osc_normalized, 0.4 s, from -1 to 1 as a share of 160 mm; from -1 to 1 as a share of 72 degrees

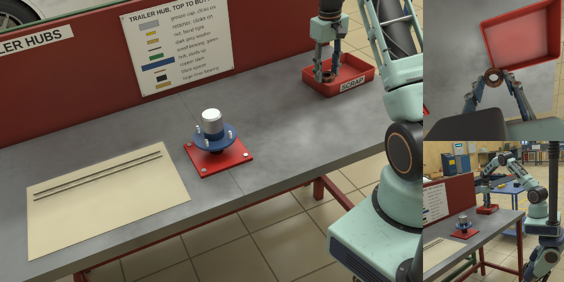R 526 -323 950, 0 0 -100, -20 -98 0, 51. Base. Camera -215 567 1619, 68 -39 -62, -59 -80 -13

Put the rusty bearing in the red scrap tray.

[0.148, -0.435, -0.078, 0.004, -0.005, 0.017, 0.40, 0.000, 0.000, 0.000]
